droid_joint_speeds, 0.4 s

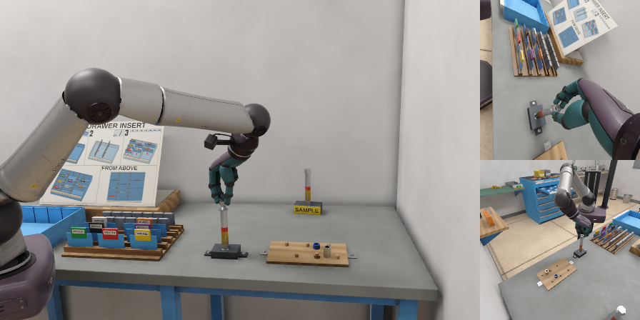R joints 33 48 48 68 3 82 -101, 569 34 155, 0 0 -100, -27 96 0, 12, tips 15 33 124, 24 61 126, 6 59 125, -10 43 56, -22 42 51. Torso joints 651. Base. Camera 247 -913 473, 36 91 -21, 93 -37 -4

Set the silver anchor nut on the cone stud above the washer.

[0.00, 0.01, -0.01, 0.01, -0.01, -0.02, -0.01, 1.00, 0.001, -0.010, 0.003, 0.000, 0.005, 0.001, 0.000, 0.005, 0.000, 0.000, 0.000, 0.000, 0.000, 0.000, 0.000, 0.000, 0.000, 0.000, 0.000]
